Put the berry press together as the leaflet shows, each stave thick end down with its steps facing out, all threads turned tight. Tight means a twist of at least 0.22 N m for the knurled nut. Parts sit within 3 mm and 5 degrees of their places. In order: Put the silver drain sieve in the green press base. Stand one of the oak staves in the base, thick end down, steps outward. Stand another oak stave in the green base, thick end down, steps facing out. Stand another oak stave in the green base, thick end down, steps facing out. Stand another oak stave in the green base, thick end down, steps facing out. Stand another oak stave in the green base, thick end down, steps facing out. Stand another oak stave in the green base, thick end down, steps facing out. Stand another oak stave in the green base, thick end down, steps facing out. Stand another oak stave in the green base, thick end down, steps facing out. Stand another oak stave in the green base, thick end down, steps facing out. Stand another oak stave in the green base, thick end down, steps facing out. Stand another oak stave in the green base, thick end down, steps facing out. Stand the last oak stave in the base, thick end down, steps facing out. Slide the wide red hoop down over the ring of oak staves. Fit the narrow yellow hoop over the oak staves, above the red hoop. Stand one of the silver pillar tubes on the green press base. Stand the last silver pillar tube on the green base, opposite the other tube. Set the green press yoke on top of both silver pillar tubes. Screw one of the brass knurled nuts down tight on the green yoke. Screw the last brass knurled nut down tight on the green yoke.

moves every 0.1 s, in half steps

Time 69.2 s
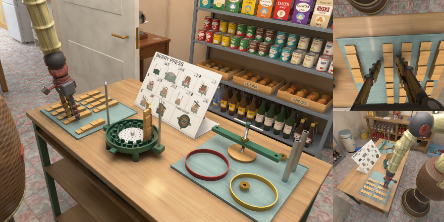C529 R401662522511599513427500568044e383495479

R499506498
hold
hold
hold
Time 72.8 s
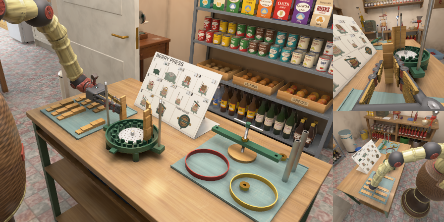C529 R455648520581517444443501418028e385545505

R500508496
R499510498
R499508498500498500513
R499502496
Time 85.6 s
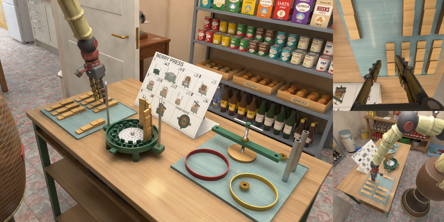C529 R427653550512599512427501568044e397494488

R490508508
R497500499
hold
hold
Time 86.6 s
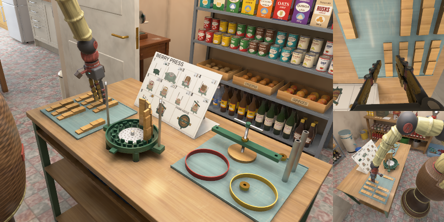C529 R427654551512598513427500568044e397496489

R502506499
R503518501
R503530503
R503536503
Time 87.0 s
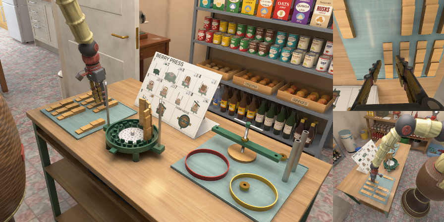C529 R427658552512599513427500568044e398500490

R503530503
R502518499500498500474
R502504499
R499498496
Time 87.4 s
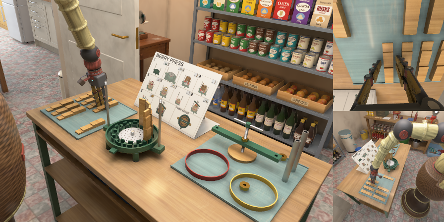C529 R428664552511599512426500568044e399505492

hold
hold
hold
hold
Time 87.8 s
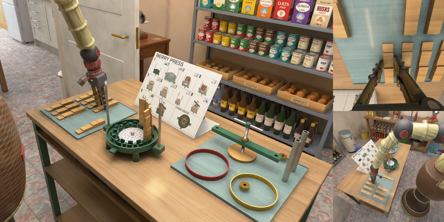C529 R428663552511599513426500568029e399505492

hold
R499496498
R499484498
R500470496497500499500
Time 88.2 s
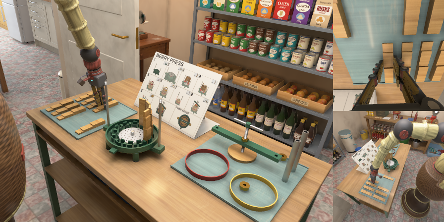C529 R428663552511599513426500568028e399504492

R503454492488492498500
R507444484477482496500
R515444477462472496500
R521450470450464494500
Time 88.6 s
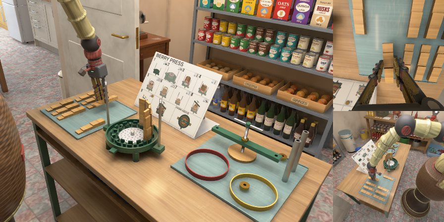C529 R430652550513599498418512557028e397499491

R525458465444460494500
R527462464443458492500
R526466462443458492500
R526468462443458492500
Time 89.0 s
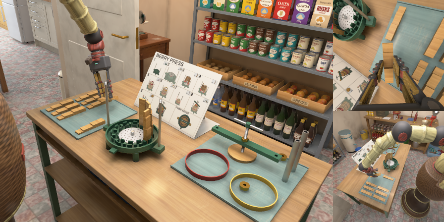C529 R436645543523590464407532519028e394506497

R527472459443456492500
R529476459443456492500
R531482458442458490500
R531486458442458490500
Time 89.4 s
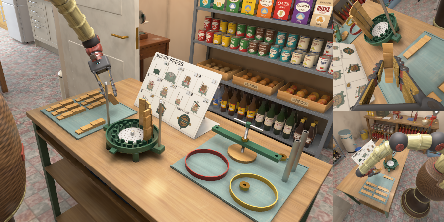C529 R442640534543568441410535475028e391519502

R531490458443456492500
R533494459445456491500
R533504457445456491500
R531514458445458491500
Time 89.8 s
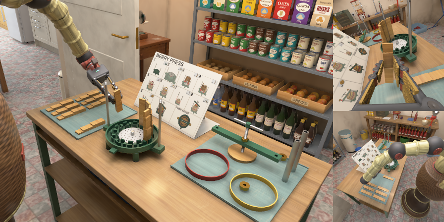C529 R450640526566539436426520436028e387531504

R529524465450462492500
R523532472459468495500
R512530480475480497500
R505522490488490498500
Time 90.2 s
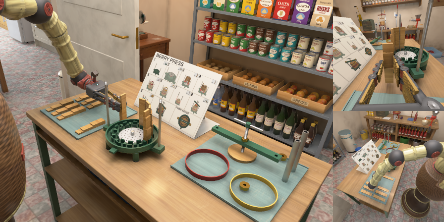C529 R455646521581518444443501418028e385543505

R500510496
hold
hold
hold
hold
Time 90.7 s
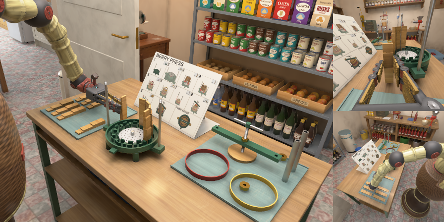C529 R455648520581517445444500417028e385545505

R499500496
R499502496
R497506499
R497508499
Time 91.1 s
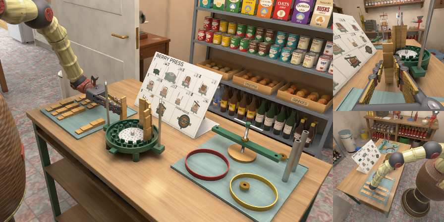C529 R455650521581517444444500417028e385547505

R499508496
R499504496502500499513
R499500496
hold
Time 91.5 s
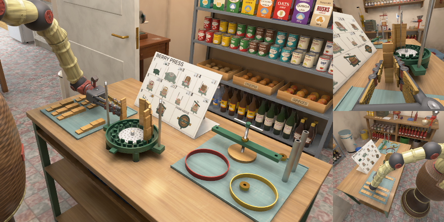C529 R455651520581517444444500417030e385549505

hold
hold
hold
R497496499
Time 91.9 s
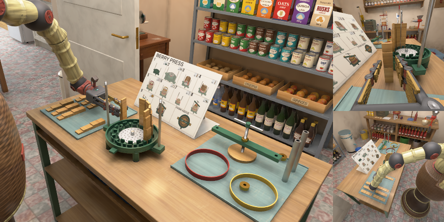C529 R455651520581517445444500417041e385549505

R489494504
R478490511
R468482517507506502500
R464476518517514504500
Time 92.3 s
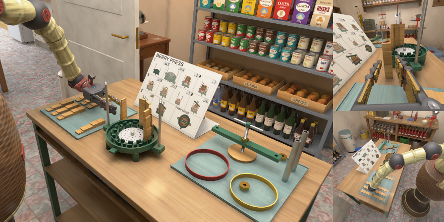C529 R449649524580520443441503419041e382548505

R472466515533528507500
R481458507544540508500
R492452501551544510500
R498452494554546511483
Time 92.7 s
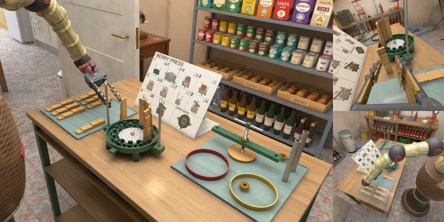C529 R446641526560545434421522443041e386532505

R502452493554548511500
R505456491554548511500
R511460489556548510500
R515462488556548512500
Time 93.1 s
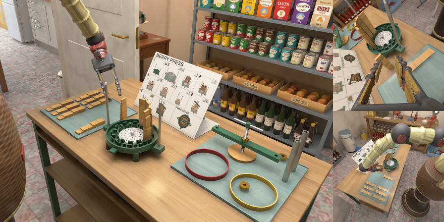C529 R447633524533575442406530485035e396508496

R518462485555548513500
R523466482554546511500
R526472479554546511500
R530478478554546511500
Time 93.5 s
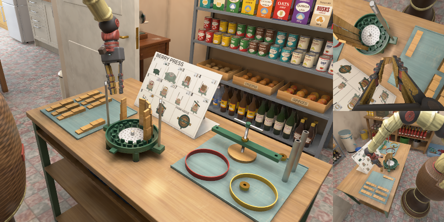C529 R453628521511595470406520529024e406487481

R534490476552544512500
R534500478549540511500
R525508482535530508500
R516508487519518503500
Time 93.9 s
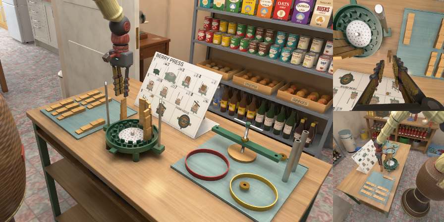C529 R459629517500600498417501555024e415478467

R506506493
R501500497503502501500
R499496496502500499500
hold
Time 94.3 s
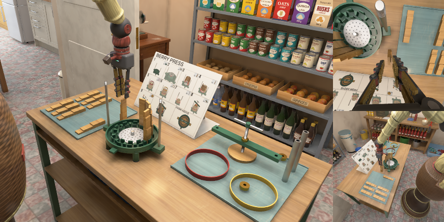C529 R459629517500600500418500557024e416478466

hold
hold
hold
R500506500
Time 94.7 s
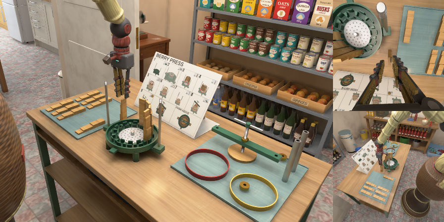C529 R460629517500600500418500557024e416478465

R498516501
R498526501
R498530501500498500500
R497526499
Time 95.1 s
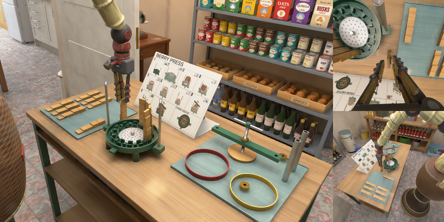C529 R459636518500600500417500556024e418482468

R499516496500500500476
hold
R499498496
hold
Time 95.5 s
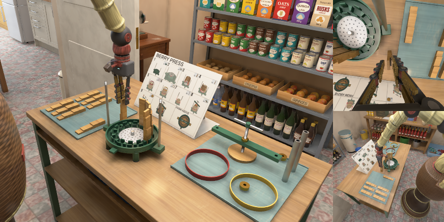C529 R459638518500600499417500556024e418484469

Re508502510
hold
hold
hold
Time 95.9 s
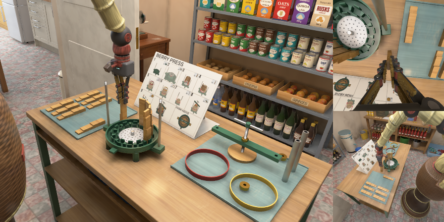C529 R459638518500600500417500556008e419483469

hold
hold
R499494496
R499482496
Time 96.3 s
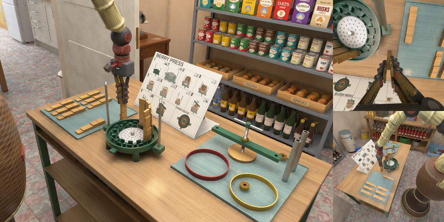C529 R459637518500600499417500556007e418483469

R500466496502506499500
R505442490502524499500
R510420481502546499500
R519412467504568499500
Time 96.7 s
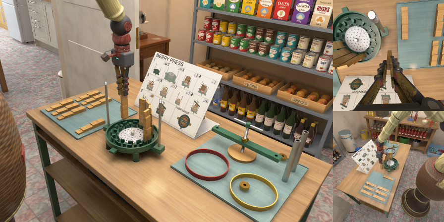C529 R461624515501600501434500575007e416475464

R526418451503582497500
R532442438501582497500
R534466433499574498500
R532496438499560496500
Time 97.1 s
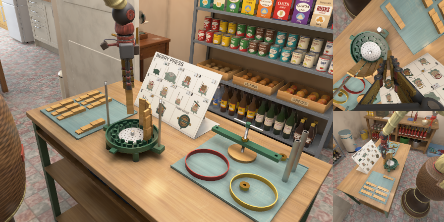C529 R468614502504600501487500599007e415465453

R526514451499544496500
R514520469499524498500
R503518486
R498510494
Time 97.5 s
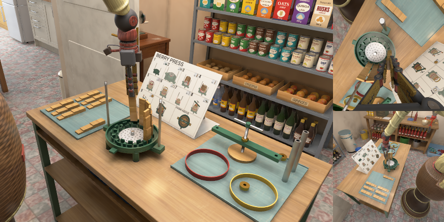C529 R471619497505600500502500600007e418467452

R499504496
hold
hold
R499496498
hold
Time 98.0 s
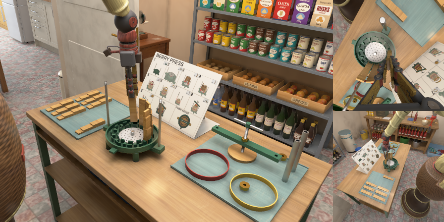C529 R471619497505600500502500600007e418467452

hold
R502500495
R506502493
R506504493
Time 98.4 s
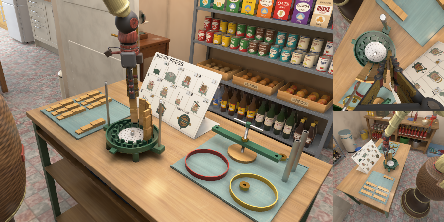C529 R472620497505600500502500600007e419468452

R503504497
R499504498
R497504497
R497504497
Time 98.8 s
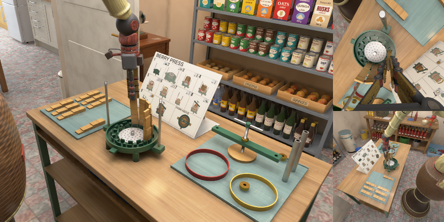C529 R472622496505600500502500600007e420469452

R499504496
R499496496
hold
hold
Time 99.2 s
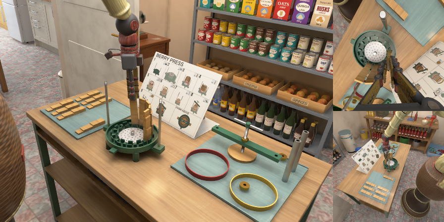C529 R472622496505600500502500600007e420469452

R499496498
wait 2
R495496498
R492496497
hold
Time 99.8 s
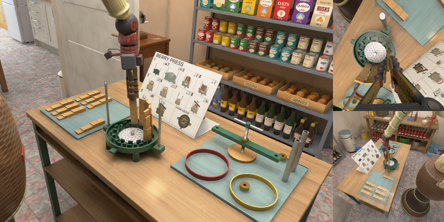C529 R472622496505600500502500600007e419469453

R497498497
R499502498
R499506498
hold
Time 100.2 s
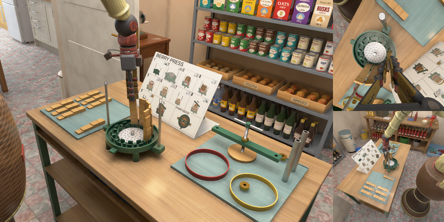C529 R472623497506600500502500600007e420469453

R499498496
R499496496
hold
hold
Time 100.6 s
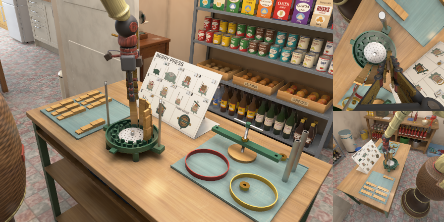C529 R472623496506600500502500600007e420470453

hold
hold
R499496496
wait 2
R499498496501500502500
R501500497500500504500
R506504498500500506500
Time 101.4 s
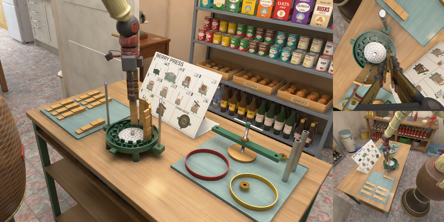C529 R472623496504600500502500600007e421470453

R506506498500502506500
R506506498500500506500
R503502497500500504512
hold
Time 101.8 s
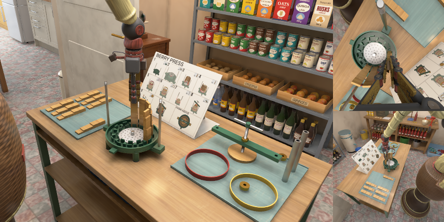C529 R473625496500600499502501600007e423473453

R499496496
hold
hold
hold
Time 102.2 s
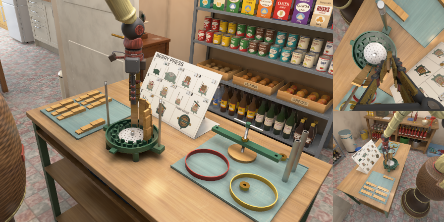C529 R473625496500600499502501600019e423473453

R501494497
R499482498
R497466499500500500525
R494450500
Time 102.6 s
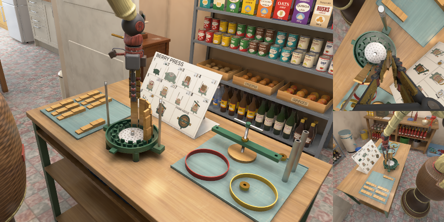C529 R473621497500600499502501600019e422471452

R485442506
R463452521501496497500
R438468539501490497500
R411490557499478496500
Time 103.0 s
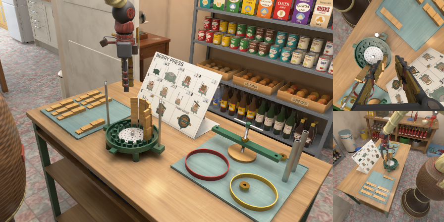C529 R464612503502600500497500600044e414464452

R393510566500470494500
R384526565502464493500
R383534559504460494500
R384544550504458494500
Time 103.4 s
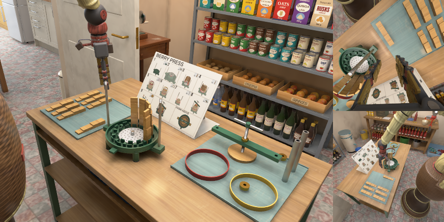C529 R438619518507600501469501595044e401464462

R385552545504458494500
R383560542506458493500
R384564539506460493500
R385570530507460495500
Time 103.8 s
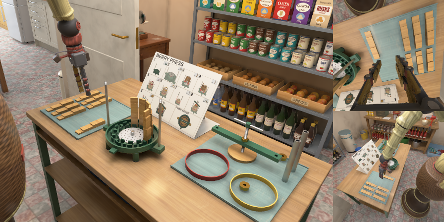C529 R413633527512599507441501581044e389470473

R389576524507464495500
R399578516506472498500
R414576510504480500500
R441558504504490500500
